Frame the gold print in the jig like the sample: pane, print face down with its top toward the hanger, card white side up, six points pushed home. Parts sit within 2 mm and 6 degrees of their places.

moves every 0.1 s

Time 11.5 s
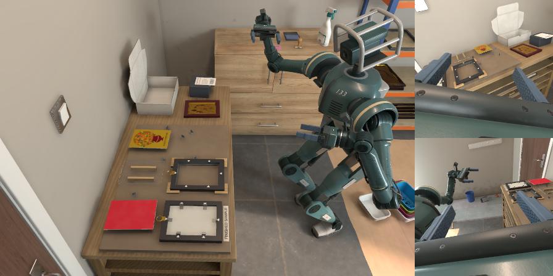C543 R568671603497507400400493503110e599736666 L582694468409507540539541582110e670753432

hold
R500498500 L500498500
R500494500e500494500 L500494500e500494500
R500488500e500488500 L500488500e500488501
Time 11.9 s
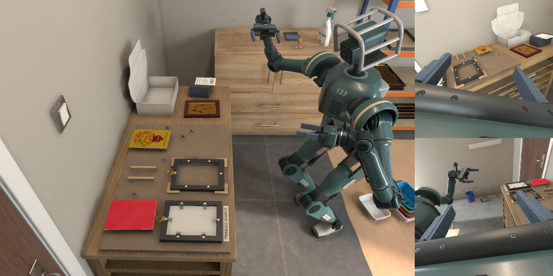C543 R568669603497507400400493503110e599735666 L582692468409507540540541582110e670752432

R500483500e501483500 L500483500e501483501
R500478500e500478500 L500478500e500478499
R500473500e499474501 L500473500e499473497
R500472500e499472501 L500472500e498472497
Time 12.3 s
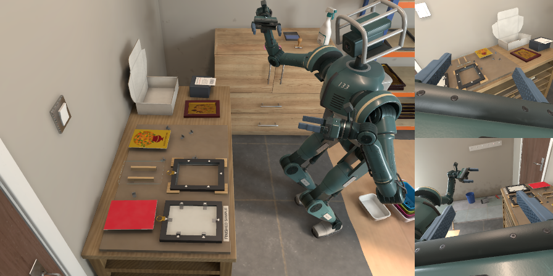C543 R568659603497507400400493503110e599725666 L582682468409507540539541582110e670743431

R500476500e500476501 L500475500e499476499
R500478500e500478500 L500478500e500478500
R500478500e500479500 L500479500e500479500
R500479500e500480500 L500480500e501480500
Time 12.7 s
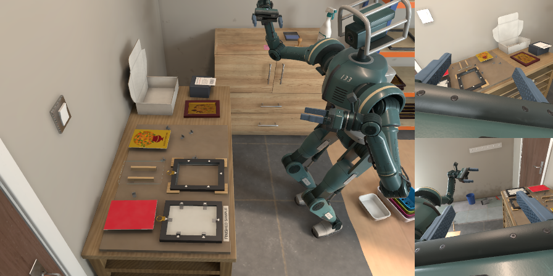C543 R568650603497507400400493503110e599716666 L582672468409507540539541582110e670733431

R500481500e500481500 L500481500e500481501
R500480500e500480500 L500480500e500480500
R500480500e500480500 L500480500e500480500
R500481500e500481500 L500481500e500481501
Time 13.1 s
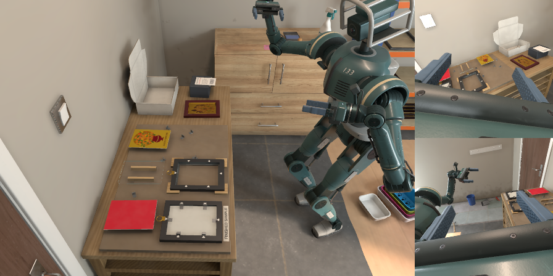C543 R568642603497507400400493503110e599707666 L582664468409507540539541582110e670725431

R500481500e500481499 L500480500e500481501
R500478500e500479500 L500478500e500478500
R500477500e500477500 L500477500e500477500
R500477500e500477500 L500478500e500478500
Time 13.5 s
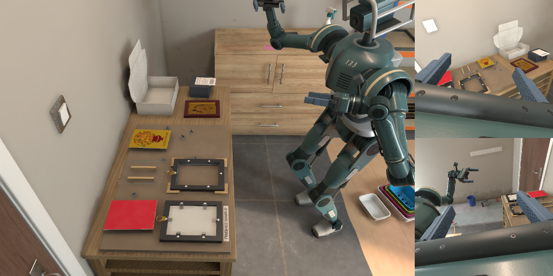C543 R568633603497507400400493503110e599698666 L582655468409507540539541582110e670716431

R500479500e500479500 L500479500e500479500
R500481500e500481500 L500481500e501480501
R500483500e501483499 L500482500e501482502
R500487500e502486499 L500486500e502487504
